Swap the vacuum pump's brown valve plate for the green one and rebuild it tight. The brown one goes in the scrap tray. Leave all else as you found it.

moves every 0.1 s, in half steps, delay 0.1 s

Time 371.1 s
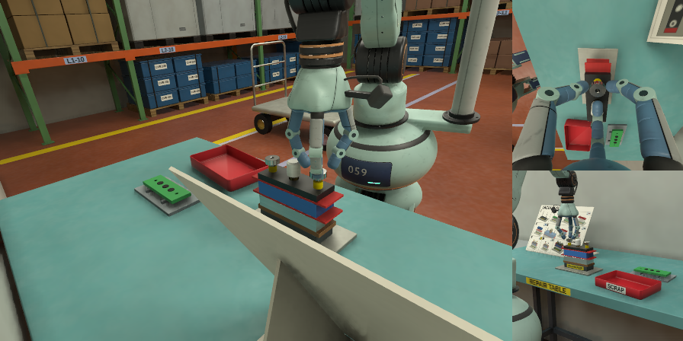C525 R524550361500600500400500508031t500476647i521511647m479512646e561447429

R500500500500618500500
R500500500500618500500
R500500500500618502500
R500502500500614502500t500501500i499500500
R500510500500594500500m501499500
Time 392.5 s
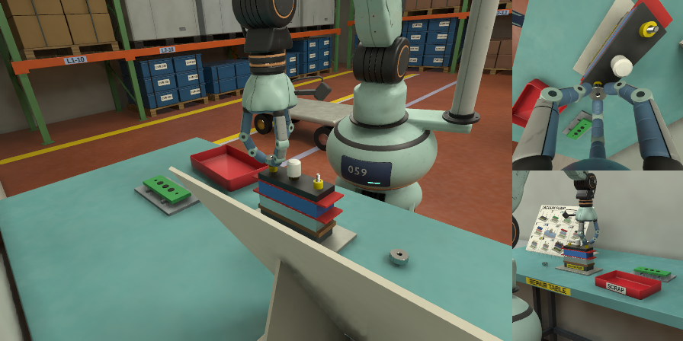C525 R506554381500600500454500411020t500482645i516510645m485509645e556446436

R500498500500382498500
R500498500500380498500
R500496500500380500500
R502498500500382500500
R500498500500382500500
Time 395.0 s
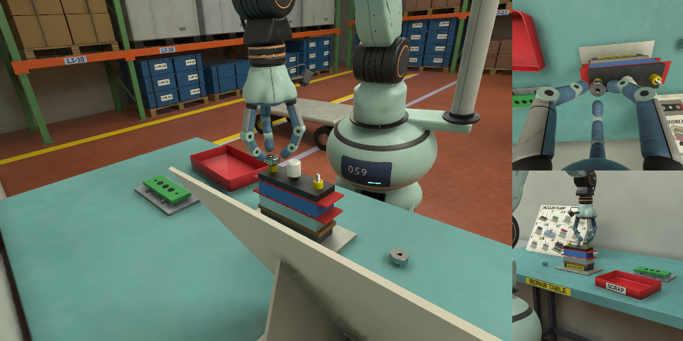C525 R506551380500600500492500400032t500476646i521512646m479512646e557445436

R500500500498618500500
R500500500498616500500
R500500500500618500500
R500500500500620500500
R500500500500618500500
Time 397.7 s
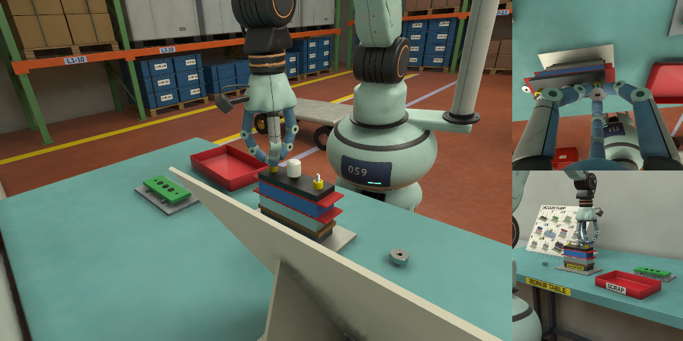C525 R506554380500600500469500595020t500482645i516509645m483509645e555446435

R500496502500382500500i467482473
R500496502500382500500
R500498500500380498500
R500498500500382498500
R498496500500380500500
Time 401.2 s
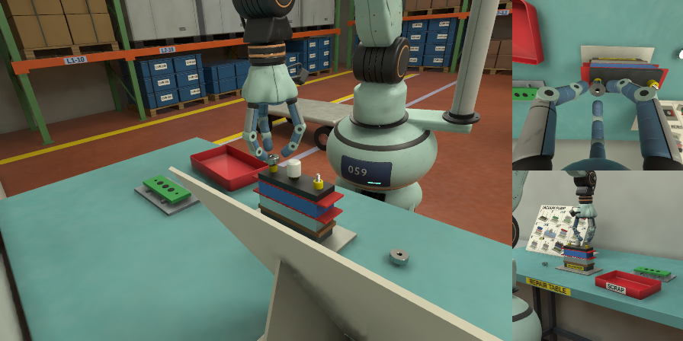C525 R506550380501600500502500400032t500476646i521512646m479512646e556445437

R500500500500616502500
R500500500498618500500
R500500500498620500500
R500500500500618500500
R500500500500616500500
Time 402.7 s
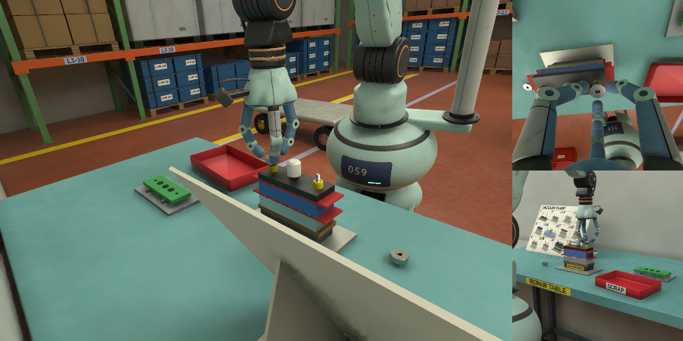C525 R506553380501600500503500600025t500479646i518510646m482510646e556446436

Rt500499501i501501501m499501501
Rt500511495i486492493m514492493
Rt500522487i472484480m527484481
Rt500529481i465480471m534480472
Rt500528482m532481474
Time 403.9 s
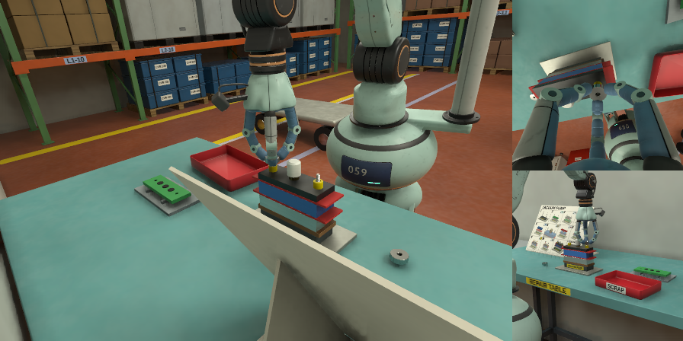C525 R506553380500600500489500599020t500482645i516510645m484509645e556446436

R500498500500386500500t500520489i475482481m525487484
R500498500500382498500t500523487i472481478m528486481
R500498500500382498500t500526484i469479474m531484477
R500498500500382498500t500527483i468478472m532483475
R500498500500380500500
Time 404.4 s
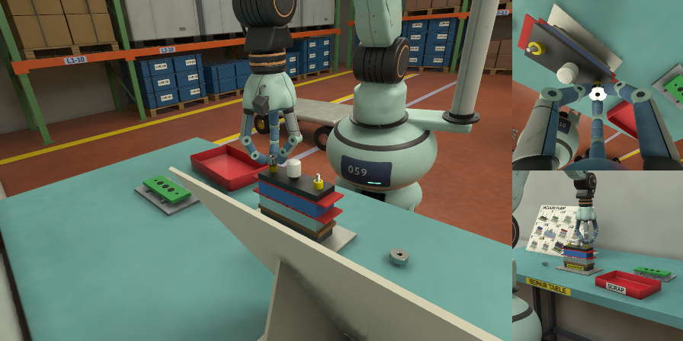C525 R506553381500600500406500535020t500482645i515510645m485509645e556446436

R500498498500380500500
R500498498500380498500
R500498500500382498500
R500498500500380500500i469477473m532484476
R500498500500382500500
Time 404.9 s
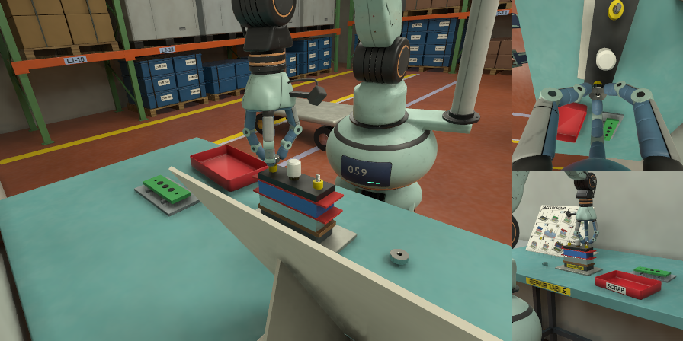C525 R506553381500600500427500431020t500482645i515510645m484508645e556446436

R500498500500380500500
R500498500502380500500
R502498500502380500500
R502498500500382498500
R500498500500382498500
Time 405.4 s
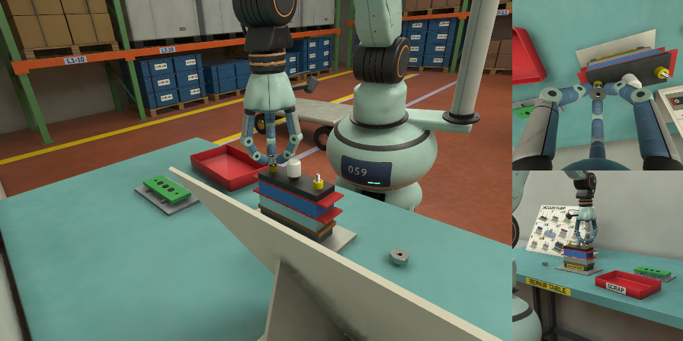C525 R506553380500600500520500402020t500482645i515510645m485508645e556446436

R500498500500380500500i469477472m532485476
R502498500500380500500
R500498500500380500500
R500498500500380500500
R500496500500380500500
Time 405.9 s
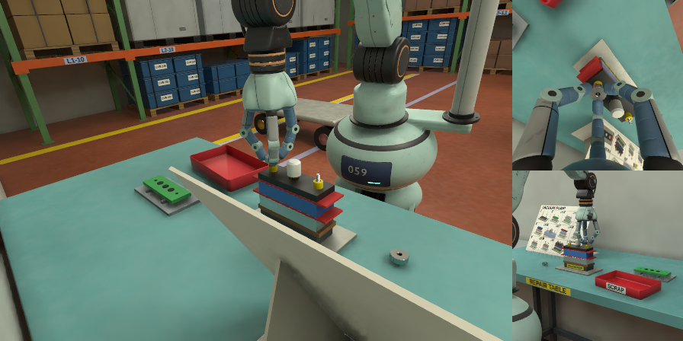C525 R506553380500600500599499486020t500482645i516510645m485509645e556446436

R500496502500382500500
R500496502500388500500t500521488i474482480m525488484
R500494500500430500500t500507497i490493495m509495496
R500490500500480500500t500499500i501500500m499500500
R500484500500522500500t500498500i502501500m498501500
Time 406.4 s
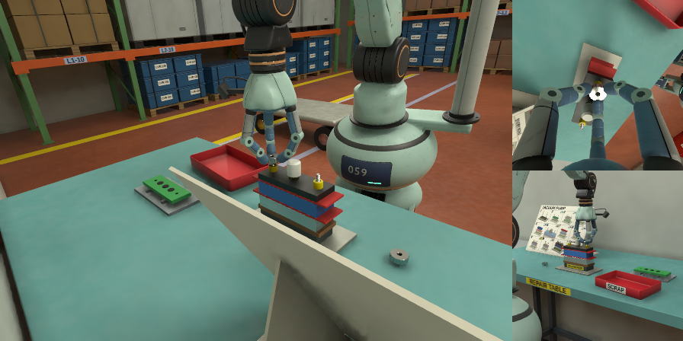C525 R506553380501600500582500557023t500480646i517510646m484509646e556446436

R500482500500552502500
R500490502500584502500
R500496500500608500500t500498501i502501501m498501501
R498500500500616500500t500497501i502501501m497502501
R500500500500618500500i502501501m497502501
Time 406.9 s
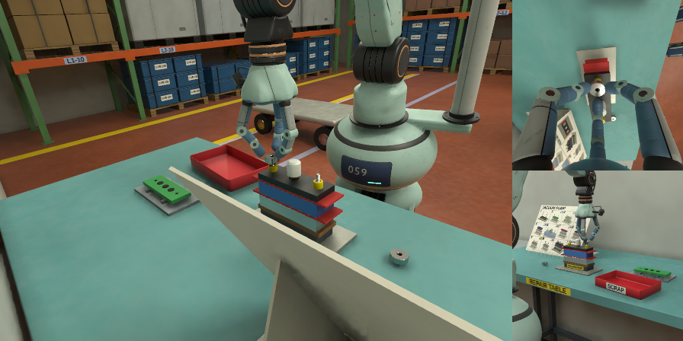C525 R506550380500600500600500491026t500479646i519511646m482510645e557445437

R500500500500618500500
R500500500500618500500
R500502500500618500500t500499500
R500500500500618500500i501500500m499500500
R500500500500618500500
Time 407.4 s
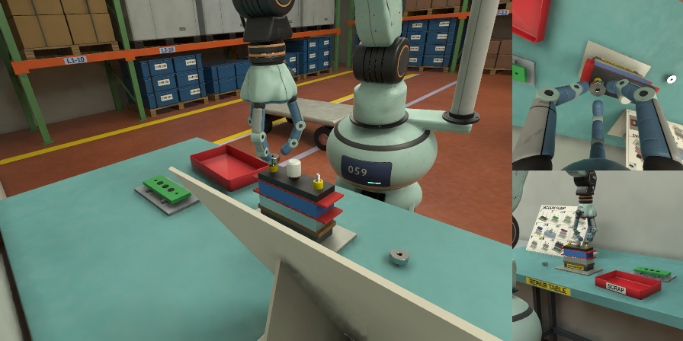C525 R506550380500600500536500407031t500476646i520512646m480512646e557445437

R500500500500618502500
R500500500500618502500
R500500500500618500500
R500500500500618500500
R500500500500620500500
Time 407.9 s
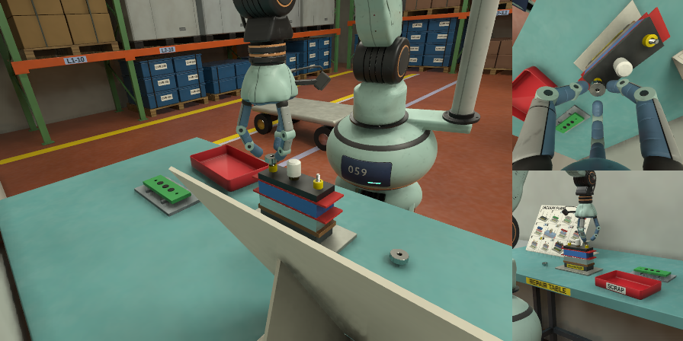C525 R506550380500600500432500427032t500476646i521512646m479512646e556445436

R500500500498618500500
R500500500498618502500
R500500500500618502500
R500500500500620500500
R500500500500620500500
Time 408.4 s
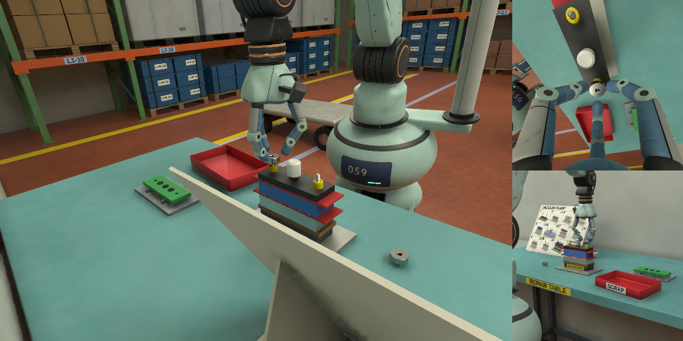C525 R506550380500600500404500529032t500476646i521512646m479512646e557445437

R500500500500618500500
R500500500500618502500
R500502500500614502500i499500500
R500510500500594500500t500505498i493496497m506496497
R500520500500568500500t500504500i496498500m503498500
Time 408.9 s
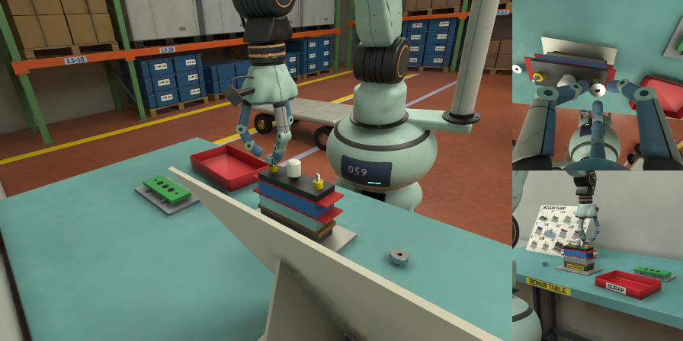C525 R506551380500600500488500599029t500477646i519511646m480511646e556445436

R500516500500538500500t500503501m502499501
Rt500502502i503502502m497502502
R500500500t500509496i487493493m512493494
Rt500517490i476486484m523487485
Rt500511493i483490490m516491491
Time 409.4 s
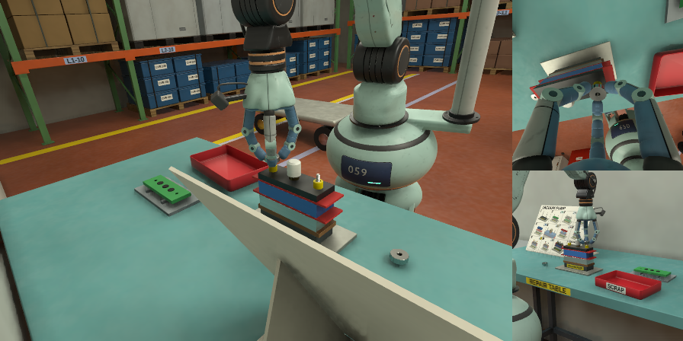C525 R506553380501600500505500600021t500482645i516509645m483509645e556446436

Rt500508495i486493493m513494493
Rt500513493i481490489m519491489
Rt500517491i477487485m523488486
Ri476487485
hold
R500496500500492500500m524488485
R500496500500450500500
R500498500500406500500
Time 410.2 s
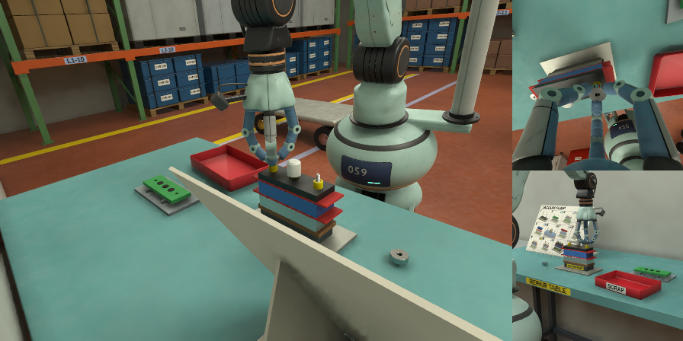C525 R506553380501600500497500600021t500482645i516509645m483508645e556446436

R500496500500386500500t500518490i475486483m526488484
R500496500500382500500t500521488i472484480m529486480
R500498500500382498500t500524486i469483476m532485477
R500496500500382498500t500525485i468482475m533484475
R500496500500380498500
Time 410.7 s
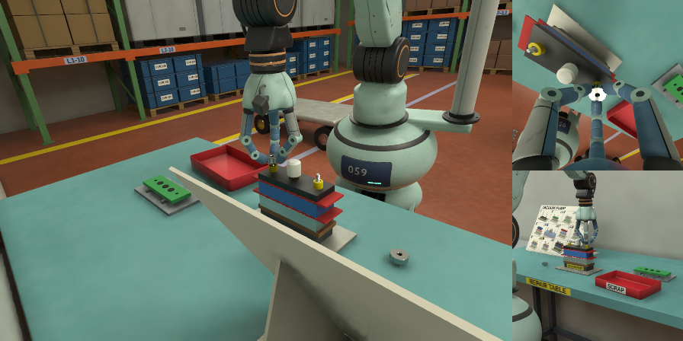C525 R506553380500600500411500546020t500482645i516508645m483508645e556446436

R500496500500380500500
R500496500500380500500
R500496500500382498500
R500496500500380498500
R500496500500382500500
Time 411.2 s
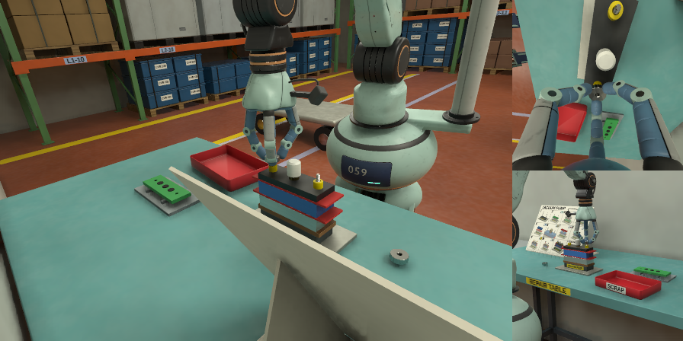C525 R506553380500600500420500440020t500482645i516508645m483508645e556446436

R500496500500380500500
R500496500500380500500
R500496500502382500500
R500496500502382500500
R500496500500380498500
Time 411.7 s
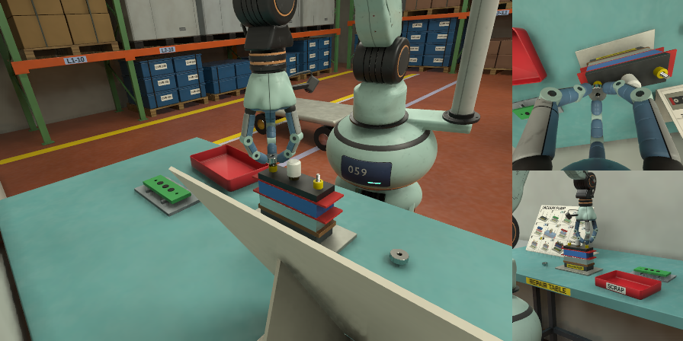C525 R506553380500600500520500402020t500482645i516508645m483508645e556445436

R500496500500382498500
R500496500500382500500
R500496500500382500500
R500500500500380500500
R500502500500380500500
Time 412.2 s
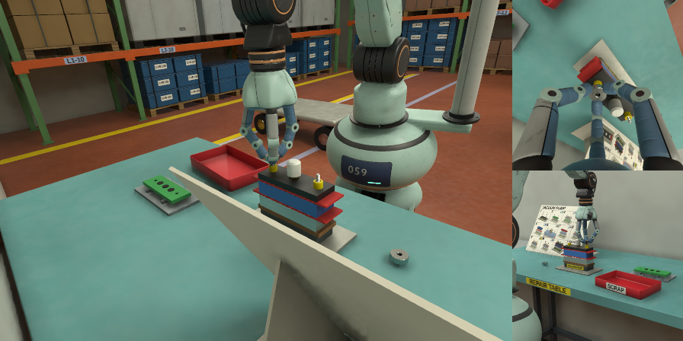C525 R506553380501600500597499475020t500482644i516508645m483508645e556445436

R500500500500382500500
R500498500500390500500
R500494500500430500500
R500492500500476500500
R500494500500496500500t500522488i469484477m531486478
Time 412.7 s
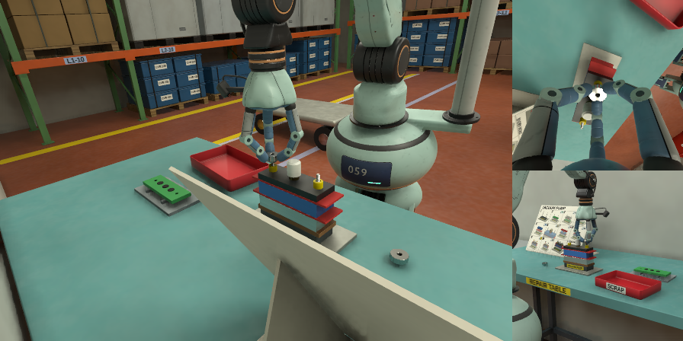C525 R506552380500600500581500558020t500483644i516508645m483508645e556445436

Rt500516492i475488484m525489485
R500498500t500515492m524489485
hold
R500496500
R500484500
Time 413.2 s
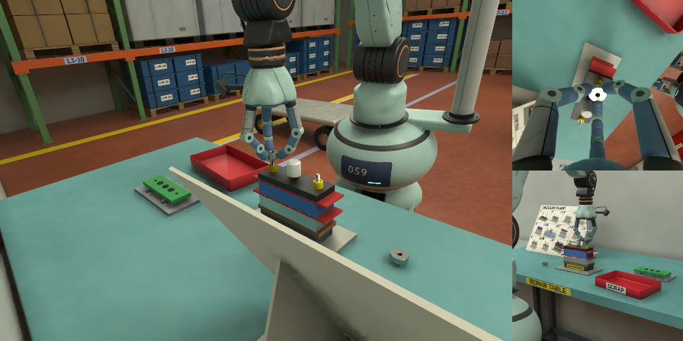C525 R506551380500600500581500558020t500482645i516508645m483509645e556445436

R506472499500506500500
R533472488500528500500
R563480476500554500500
R586490465500574500500t500517491i474488482m526488483
R596498460500584500500t500520489i470486479m529486480
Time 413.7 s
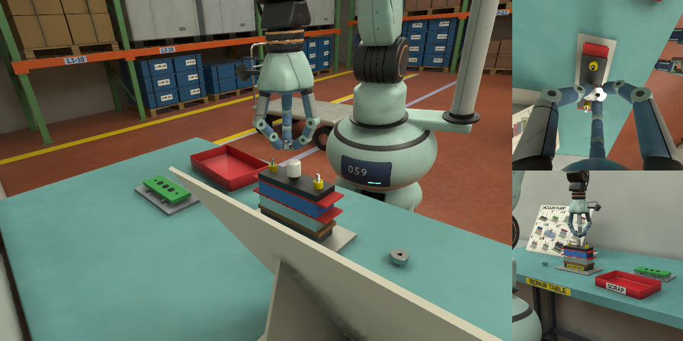C525 R518546376500600500597500525020t500482644i516508645m483509645e562442439

R600500459500590500500t500523487i468484475m532484476
R600500461500590500500t500524486i466484474m533484475
R602502459500592498500
R600506459498592498500
R596522462498586498500
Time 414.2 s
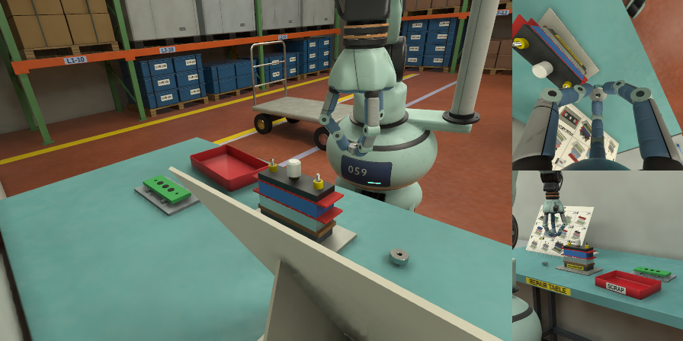C525 R545546365499600500583500444020t500483644i516508645m484509645e570441437

R590540464500580498500t500522487i467484474
R575564468500568498500
R555584475498552498500
R534600486498532498500
R516602496500514498500
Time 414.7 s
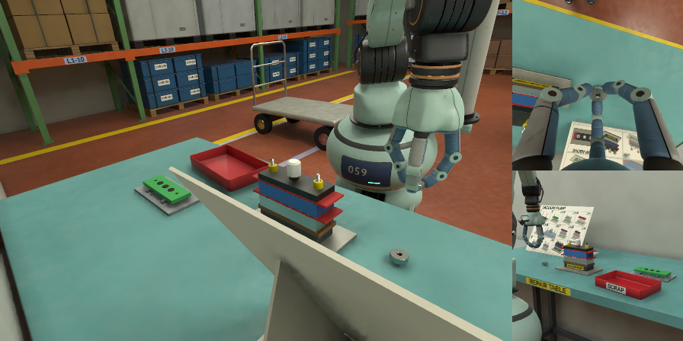C525 R563565358500600500542500409020t500483644i516508645m484509645e572447425

R504594500
R500578500
R500554500
R500532500
R500516502
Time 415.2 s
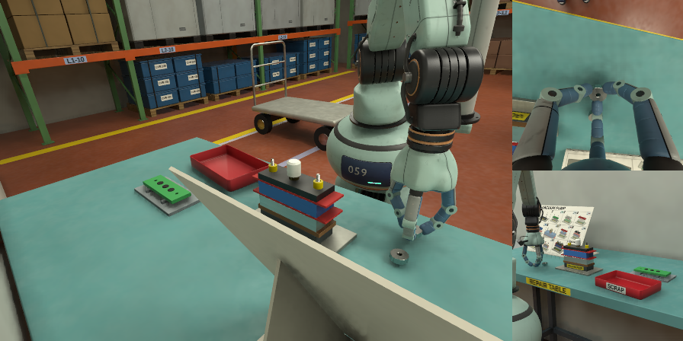C525 R564583358501600500540500408020t500483644i516508645m484509645e570455414

hold
hold
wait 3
R498502500
hold
hold
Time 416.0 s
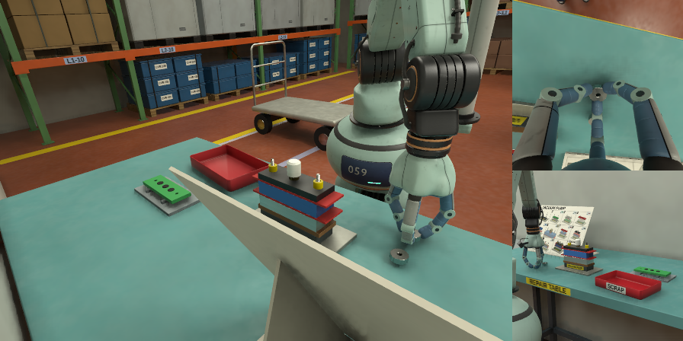C525 R564584358501600500540500408020t500483644i516508645m484509645e570455414

hold
Rt500511495i481492490m518491490
Rt500501500i499500500m501500500
Rt500498500i502501500m498501500
Rt500496500i503502500m497502500
Rt500496499i503502499m497502499
Rt500497500m498501500
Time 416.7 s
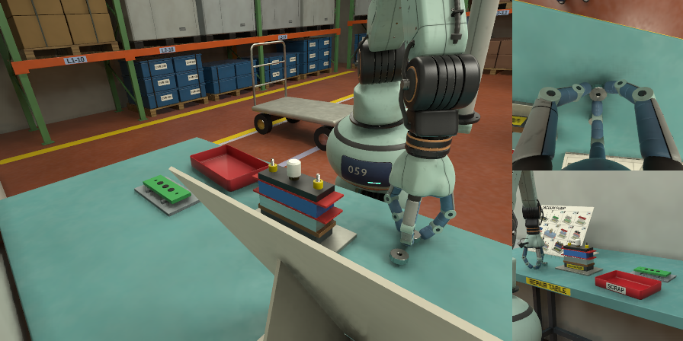C525 R564584358501600500540500408027t500479645i519510645m480510645e570455414

Rt500497500i503502500m498501500
Rt500496501i503502501m498502501
Rt500496501i503502501m497502501
R500498500t500497501i502502501
Rt500498501m498501501
